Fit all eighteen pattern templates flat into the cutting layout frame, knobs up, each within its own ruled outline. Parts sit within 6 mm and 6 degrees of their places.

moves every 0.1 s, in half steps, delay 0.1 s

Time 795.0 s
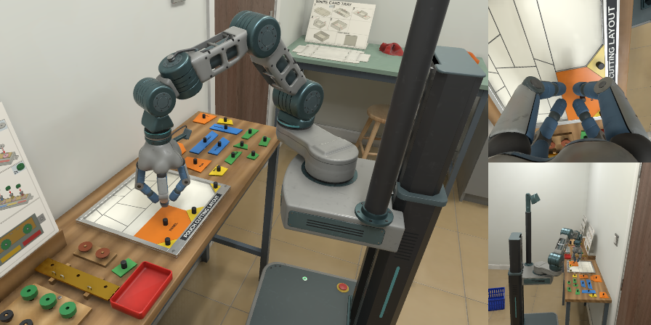C532 R451647444500600500509500400023t500479657i521500657m500521657r479500658e507557485

R480500624500562500500
R479500626500562500500
R479500626500560500500e510504557
R481500626502560500500
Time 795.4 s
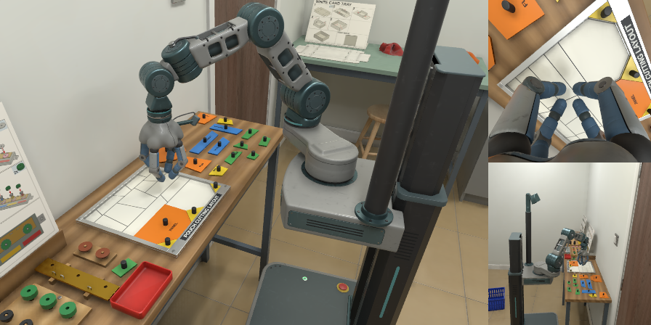C532 R447647471500600499465499406023t500479657i521500657m500521657r479500658e510555498

R481500626502560500500
R478500624500562500500
R478500624500562500500
R480500622500560500500
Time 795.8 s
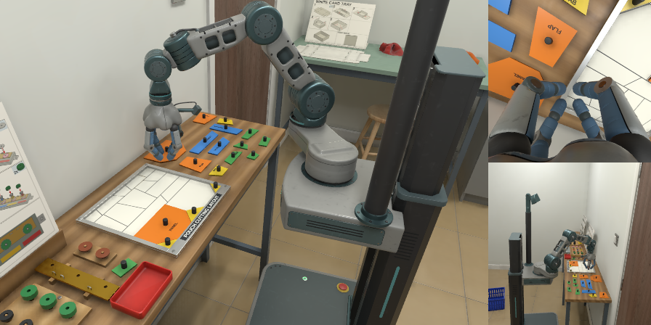C532 R443647497500600500428500431023t500479657i521500657m500521657r479500658e510556508

R482500605500550500500
R485500585502540500500
R491502554502526500500
R496502527502514500500
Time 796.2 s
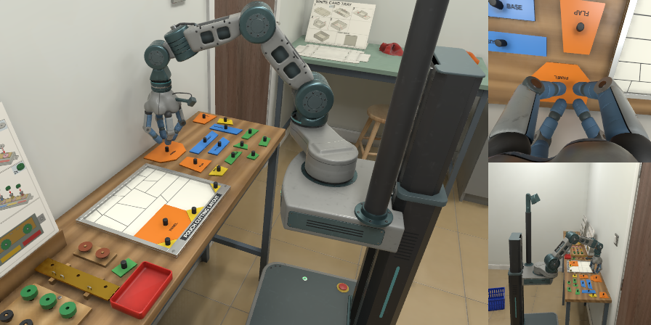C532 R440647518500600500409500459023t500479657i521500657m500521657r479500658e508558515

R497500510
R498500502500502502500
hold
R500498500500500500500
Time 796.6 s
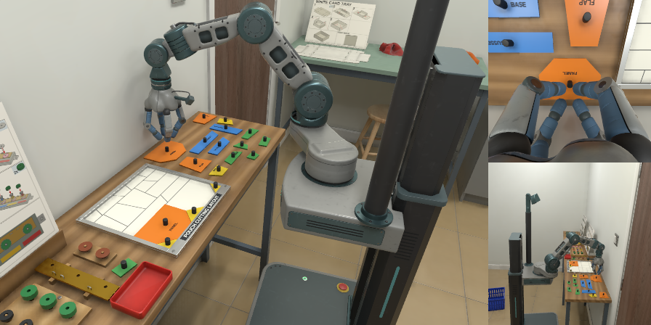C532 R439648520500600500407500463023t500479657i521500657m500521657r479500658e508558516

R500498500
hold
R500510500
R500524500
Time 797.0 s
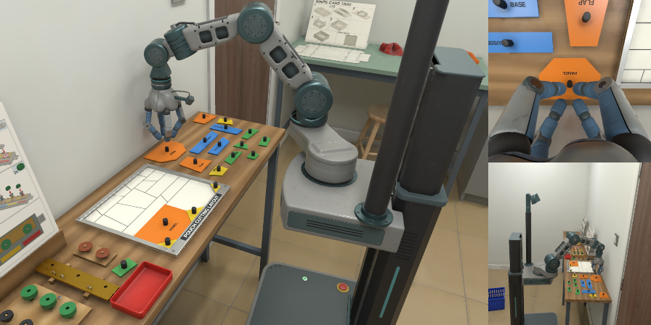C532 R439647520500600500407500463023t500479657i521500657m500521657r479500658e507559515

R500538500e494518503
R502546500
R502542500t500504500i495500500m500495500r505500500
R500530500
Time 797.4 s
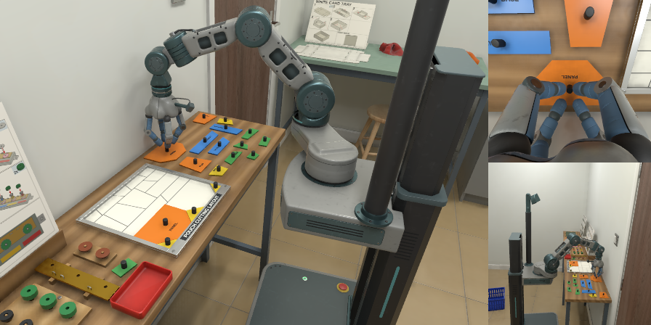C532 R440655520500600500407500463023t500479657i521500657m500521657r479500658e505562516

R500516500i495500500r505500500
Rt500504500i495500500m500495500r506500500
Rt500504500i495500500m500495500r505500500
Rt500504500i495500500m500495500r506500500
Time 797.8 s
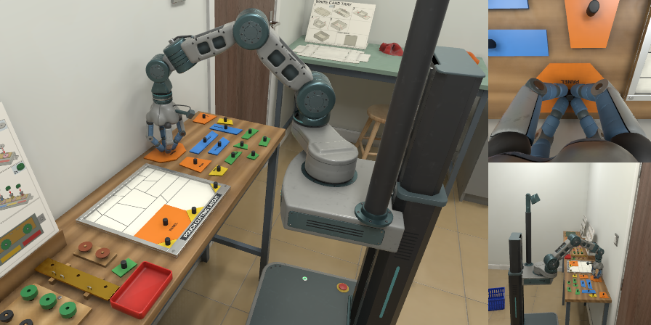C532 R439659520500600500407500463012t500484657i515500658m500515657r485500658e505563516

Rt500504501i500500499m500500499r500500499
R500498500t500503498i493500496m500494496r508500496
R500486498t500508495i484500491m500485492r516500491
R501470494t500512491i476500486m500477486r524500485
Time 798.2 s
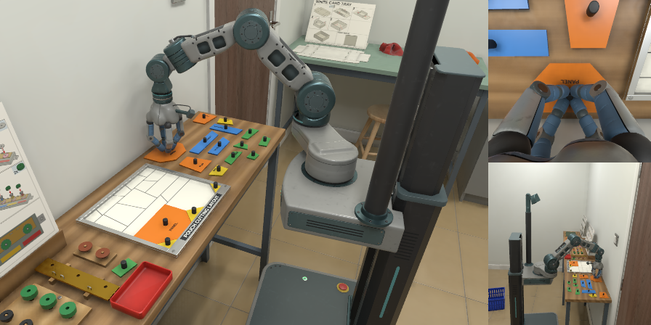C532 R440657520500600500407500463008t500487657i514500657m500514657r487500658e505562516

R509460481t500513492m500477486
R519460461t500512493m500478487
R533468429
R545478401
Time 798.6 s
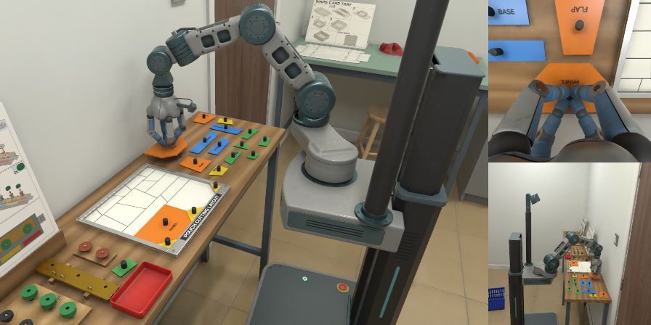C532 R443650511500600500407500463006t500487656i513500657m500513657r488500657e510557512

R555490382
R558496375
R560500373
R560500373e529494458
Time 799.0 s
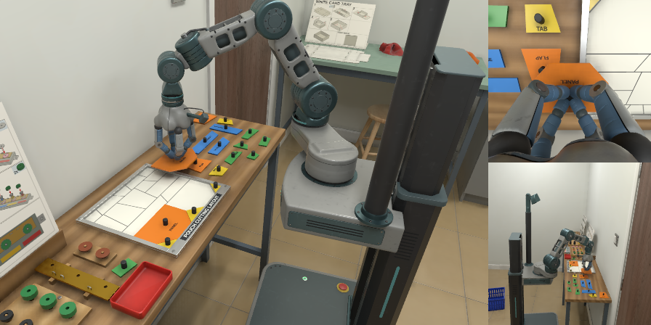C532 R456649482500600500407500463006t500487656i513500657m500513657r488500657e518552503

R558500377e521496459
R552502390e513496462
R539514414
R526524442
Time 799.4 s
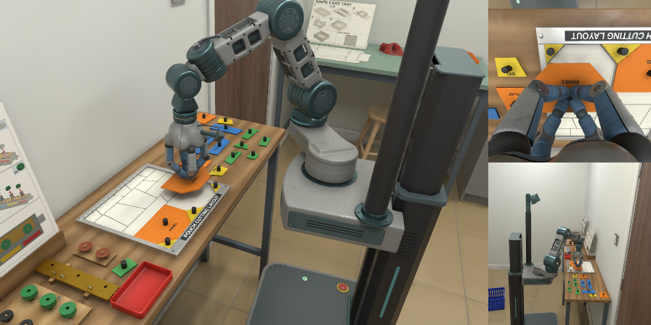C532 R465650463500600501407500463006t500487656i513500657m500513657r488500657e521551495

R514528472
R505526489
R500516500
hold
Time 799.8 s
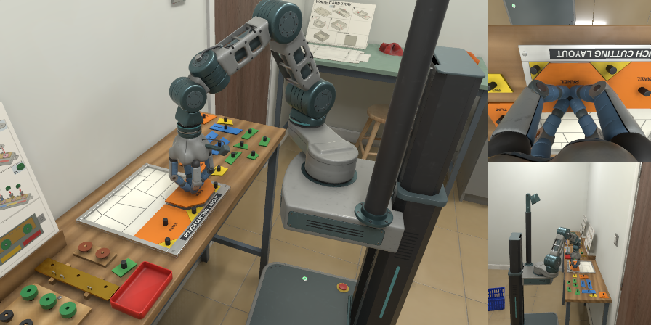C532 R467655459500600500407500463006t500487656i513500657m500513657r488500657e519553492

hold
hold
R500500500
R498504500
R498508500
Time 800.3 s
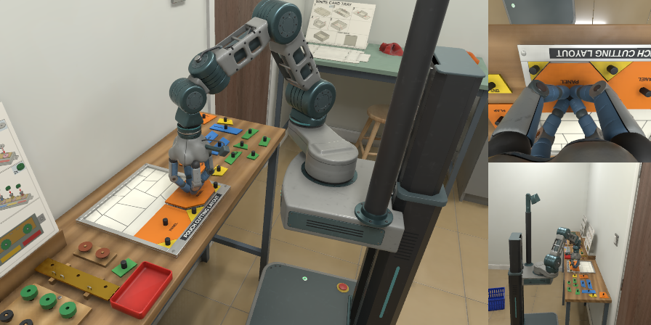C532 R467655459500600500407500463006t500487656i513500657m500513657r488500657e519553492

R500512500
R504508497
R504504497
hold
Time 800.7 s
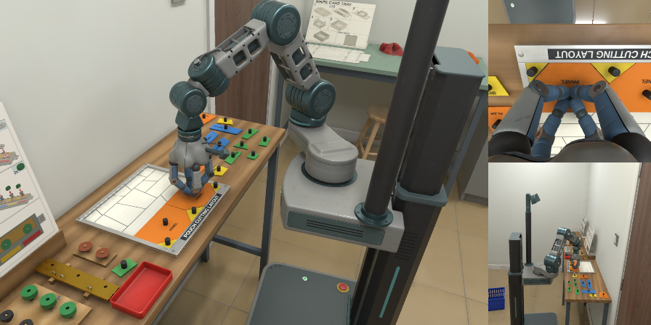C532 R467657459500600500407500463006t500487656i513500657m500513657r488500657e518553492

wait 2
Rt500506497i488500494m500489494r512500494
R502498500t500499500i501500500m500499500r501500500
Rt500498500i502500500m500502500r498500500
R502496500t500496500i504500500m500504500r496500500
R500496500t500496499i504500499m500504499r496500499
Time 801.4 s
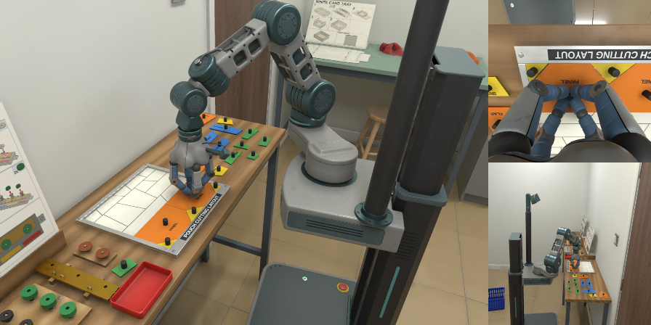C532 R467657459500600500407500463011t500485656i515500658m500515658r486500658e519553492

R500496500t500497500
R500496500i503500500m500503500r496500500
R500492500t500499501i503500500
R500486500t500498501
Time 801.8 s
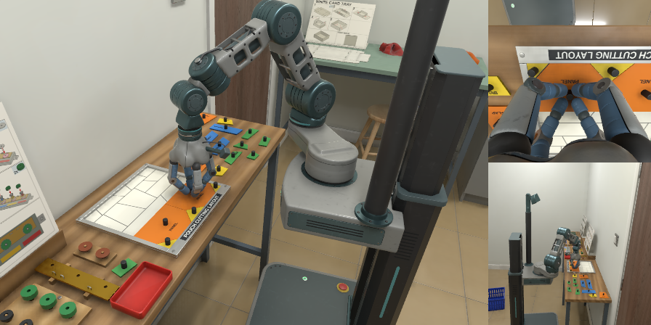C532 R467656459500600500407500463018t500482656i519500657m500518657r482500658e519553492

R501480506500504500500m500502500
R503472522500512500500
R508466543500524500500
R515470579500542500500
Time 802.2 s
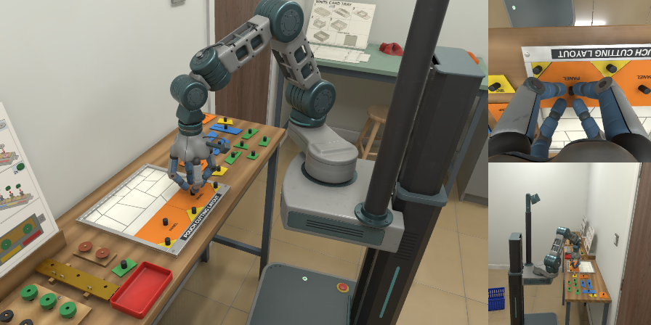C532 R468650463500600500404500471021t500480657i521500657m500520657r480500658e523550496

R521478608500558500500
R525488628500570500500
R528496633500574500500
R528500635500576498500
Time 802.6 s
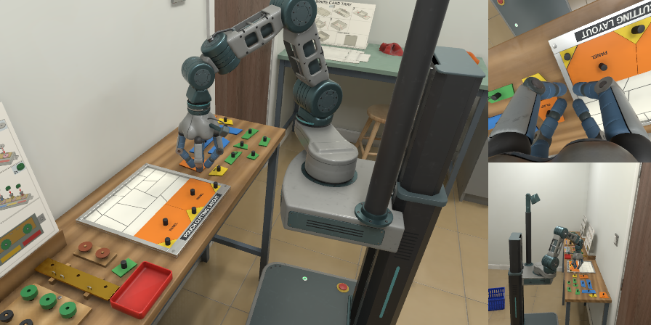C532 R473647488499600500402499518022t500480657i521500657m500521657r480500658e534547507

R527500638500576498500e544502540
R527500638502576500500
R528500631502572500500
R521500614502564500500
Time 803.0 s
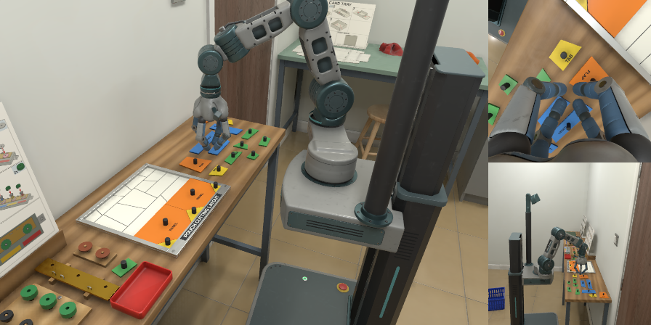C532 R479647513500600500421500562022t500480657i521500657m500521657r480500658e542547515

R517502595500552500500
R512500561500534500500
R506500529502516500500
R501500510502506500500
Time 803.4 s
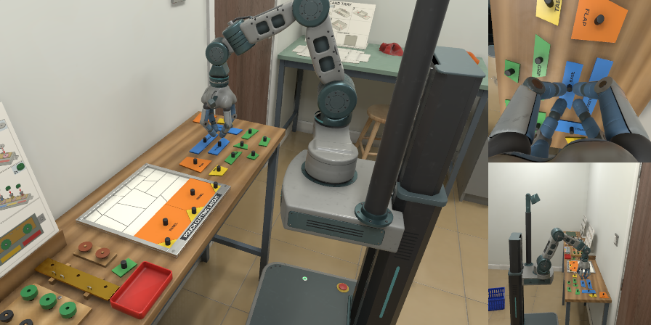C532 R482647530500600499445500584022t500480657i521500657m500521657r480500658e544547519

hold
hold
hold
hold
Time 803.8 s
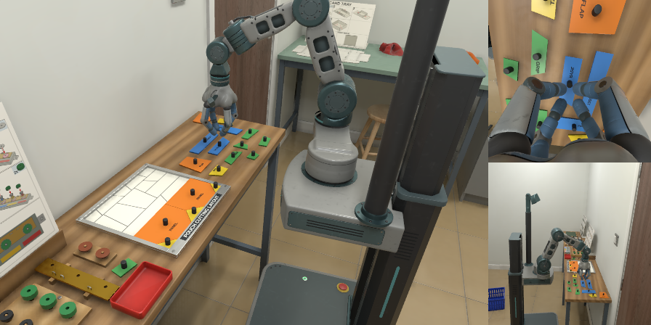C532 R482647531500600500447500585022t500480657i521500657m500521657r480500658e544547519

R500516500
R500532500
R500544500
R500546500t500504501i496500501m500496501r506500500
